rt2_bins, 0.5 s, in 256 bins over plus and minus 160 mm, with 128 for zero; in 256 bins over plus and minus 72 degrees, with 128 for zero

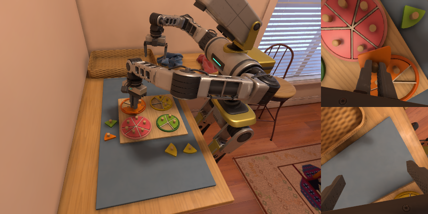R 318 -359 1026, 0 0 -100, -93 37 0, 110. L 493 -16 934, 9 8 -99, 66 -75 0, 11. Base. Camera 531 640 1497, -19 -73 -66, -97 22 4

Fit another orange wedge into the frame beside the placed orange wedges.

0 128 128 128 128 128 128 0 130 48 122 128 128 99 254 128 128 128
